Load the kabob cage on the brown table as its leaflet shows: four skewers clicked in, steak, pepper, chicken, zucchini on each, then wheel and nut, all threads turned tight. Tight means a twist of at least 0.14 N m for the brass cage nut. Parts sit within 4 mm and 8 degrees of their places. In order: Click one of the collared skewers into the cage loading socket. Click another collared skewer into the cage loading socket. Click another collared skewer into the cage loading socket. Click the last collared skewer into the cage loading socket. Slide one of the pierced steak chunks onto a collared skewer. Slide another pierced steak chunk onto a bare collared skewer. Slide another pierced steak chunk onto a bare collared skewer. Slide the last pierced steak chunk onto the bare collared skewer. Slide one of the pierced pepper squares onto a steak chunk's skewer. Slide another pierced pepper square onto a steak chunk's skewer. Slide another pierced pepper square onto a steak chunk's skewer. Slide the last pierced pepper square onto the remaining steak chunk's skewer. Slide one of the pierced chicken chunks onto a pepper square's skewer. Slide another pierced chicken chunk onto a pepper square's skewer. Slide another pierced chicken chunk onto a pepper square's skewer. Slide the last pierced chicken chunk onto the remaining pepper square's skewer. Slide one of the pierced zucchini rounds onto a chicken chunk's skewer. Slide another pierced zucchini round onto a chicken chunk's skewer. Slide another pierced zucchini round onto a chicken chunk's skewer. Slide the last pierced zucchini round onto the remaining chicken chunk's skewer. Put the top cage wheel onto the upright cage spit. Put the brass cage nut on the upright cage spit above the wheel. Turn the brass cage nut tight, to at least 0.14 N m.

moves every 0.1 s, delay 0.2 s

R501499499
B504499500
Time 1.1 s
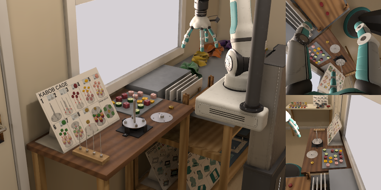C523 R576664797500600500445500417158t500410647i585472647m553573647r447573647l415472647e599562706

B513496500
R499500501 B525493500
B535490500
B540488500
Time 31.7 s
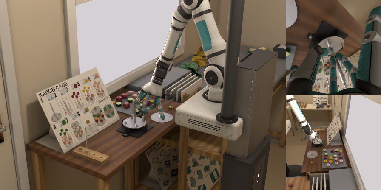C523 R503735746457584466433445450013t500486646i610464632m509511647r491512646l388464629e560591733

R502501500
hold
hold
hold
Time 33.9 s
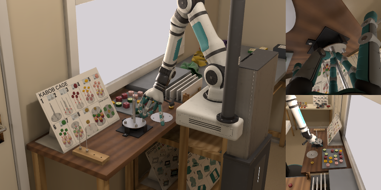C523 R504742746454580463437441450002t500498641i603467638m508510647r492509646l398467638e555597741

R498503498t500499501i501500499m499499500r501499500l498499499
R498499498t500499500m500501500r500501500l496499498
R498495498m500501500r500501500l497499498
R498492498i502499498m500502500r499501500
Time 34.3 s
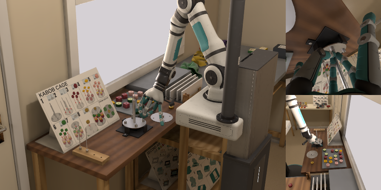C523 R504742746454581463437441450003t500496642i601467639m508509647r492509646l398467638e556596741

R499490499t500500499m500502500r499502500
R500489499t500499499m501503500r498503500
R500490499t500493501i506498496m503505499r497505500l497499497
R501489499t500490503i507498495r498504500l494498495
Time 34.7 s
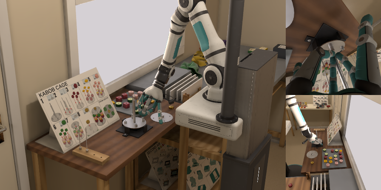C523 R503738745454581463437441449007t500495642i599468641m509512647r491511646l397467637e558594738

R501479500t500490504i512496490m502503500l493497494
R502469500i509497493l494498495
R502461500t500496502i507498494l496499496
R501457500l497499498
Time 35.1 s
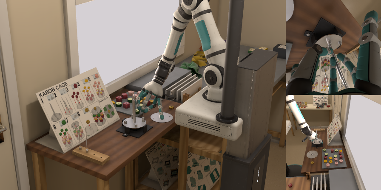C523 R503729745454581463437441449021t500483645i607465634m512516646r489515646l390464632e563589731

R500455500i503499497
R499457496500501499500
R493466483499505495500
R485476469498510491500i503499497
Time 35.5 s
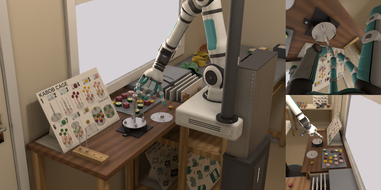C523 R503710745455581464436442450022t500482646i611464631m512516647r489515646l387463629e575583716

R481485463497513489500
R480491462497515489500
R479494464498515489500
R478496465498515489500
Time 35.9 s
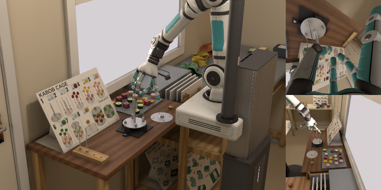C523 R496703730462587469419452465022t500482646i612464630m512516647r489515646l387463629e582581705

R476497466499515490500
R475498467499515490500
R475499468499516490500
R474500469500517490500
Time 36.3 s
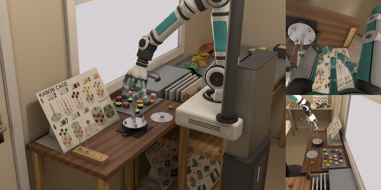C523 R485702714470593477407466485022t500482646i612464630m512516647r489515646l387463629e579581704

R472500470500516491500
R471501471500516492500
R471502473501517492500
R470503474501517492500
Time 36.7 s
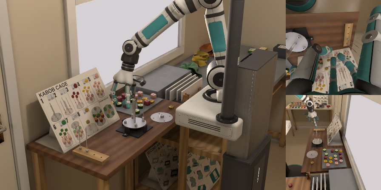C523 R473703701479597484402481508022t500482646i612464630m512516647r489515646l387463629e568583703

R469504474501517492500
R467505475502517492500
R466507476503516493500
R466509477503516493500
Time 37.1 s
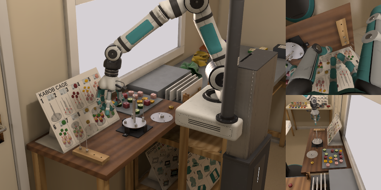C523 R459705690489599491406493533022t500482646i612464630m512516647r489515646l387463629e551588700

R465513479503517494500
R466516481504516495500
R476518487503511496500
R487516492501506498500
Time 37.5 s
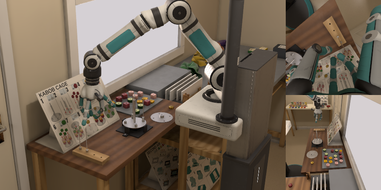C523 R443711680498600498416499555022t500482646i612464630m512516647r489515646l387463629e533599694

R496509498500503500500
R500502500
hold
hold
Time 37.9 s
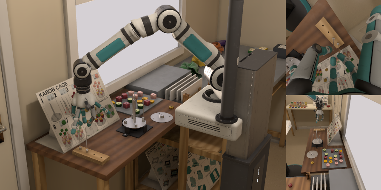C523 R439716678500600500420500560022t500482646i612464630m512516647r489515646l387463629e528604692

hold
hold
R502498501
hold
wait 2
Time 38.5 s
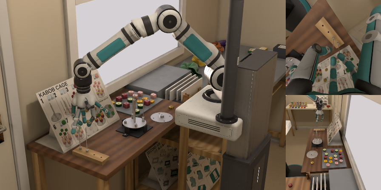C523 R439716678500600500420500560022t500482646i612464630m512516647r489515646l387463629e528604692

R501509501t500503500i501500499m498497500r502498500
R501519501t500504500m497496500r503497500
R501528500t500505500m497496500r503497500
R501533500t500505500m497496500r503496500
R501535500t500502500i502499498m498498500r501498500
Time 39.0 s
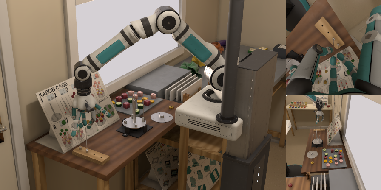C523 R439722678500600500420500560016t500485646i611464631m510513647r491513646l387463629e525607692

R501532501t500501499i501499499m498498499l501500501
R502524501t500501500i502499498m499498500r500499500l500500499
R502516500t500501499m499498499r501499499l500501500
R502507500t500501500i499500500l501501501
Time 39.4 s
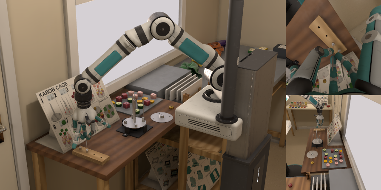C523 R439737679500600500420501560010t500488646i611464631m508510647r492511646l388463629e519613691

Rm499499499
Ri499501501l499499499
Ri501500499l499499499
Rt500500501i505499495m499500501r500500501l496498496
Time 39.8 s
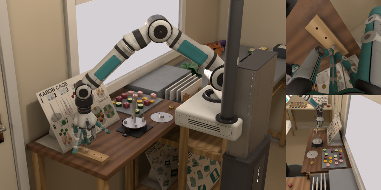C523 R439740678500600500420500560007t500489646i608465633m507509646r493510646l391465633e519614691

R501499500t500504501i505498495m497497501r502498501l497499497
hold
Rt500506500m495494502r504496500
Rr505495501
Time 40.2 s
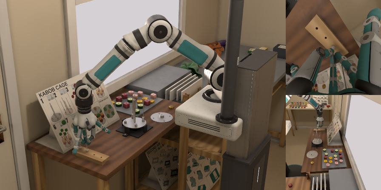C523 R439740678500600500420500560004t500492647i609465633m506508648r493509647l389464631e519614691

Rt500502499m496495499r504495501
Rt500502498i503499497m496495495r501498497l499500499
R502496500i502500498m498497497r501498496
R502493500i501500499m499499497l500500499
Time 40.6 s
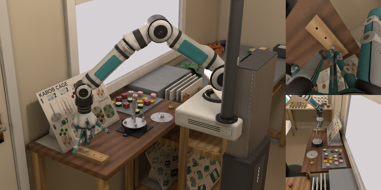C523 R439740678500600500420500560000t500492648i609464633m504504650r495507649l390464632e519614691

Rm499499498l499500499
R501497501
hold
hold
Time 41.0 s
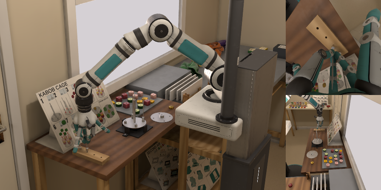C523 R439738678500600500420500560000t500493647i607465634m505506649r494508647l392465634e519613691

R501487500
R501474500
R502468500
R504468502500501500500
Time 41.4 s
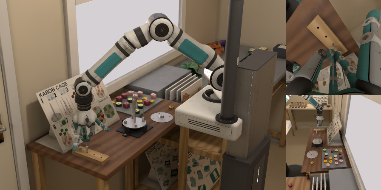C523 R439733678500600500420500560000t500493647i607465634m505506649r494508647l392465634e521611691

R513469512500505500500
R524472522500510500500
R533478530500513500500
R537483534500515499500
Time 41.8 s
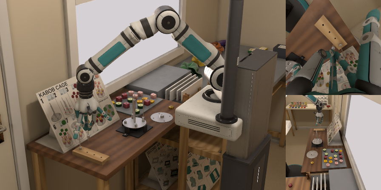C523 R444720683500600500425500566000t500493647i607465634m505506649r494508647l392465634e530602694

R538487535501516499500
R539490535501516500500
R539491536500516500500
R539492536500516499500
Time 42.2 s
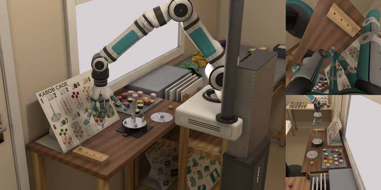C523 R460714699499600500442500582000t500493647i607465635m505506649r494508647l392465634e543592700

R539493536500516499500
R539493536500516500500
R540494536501516500500
R540495536501516499500
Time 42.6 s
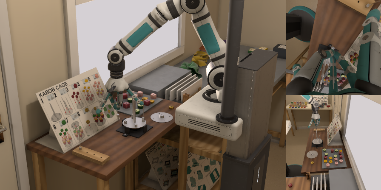C523 R477711714499600499464501593000t500493647i607465635m505506649r494508647l392465634e557586705

R537497535500516499500
R533502531500514499500
R520520518501508499500
R507536506
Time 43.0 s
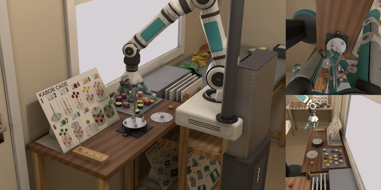C523 R492711729500600499487501599000t500493647i607465635m504505648r494508647l392465634e568583707

R501535501
R501525500
R502512500
R502503500
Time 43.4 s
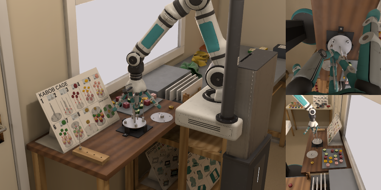C523 R494725731501600500489500599000t500493647i607465635m504505648r494508647l392465634e558586711

hold
hold
R498503502
R495507503
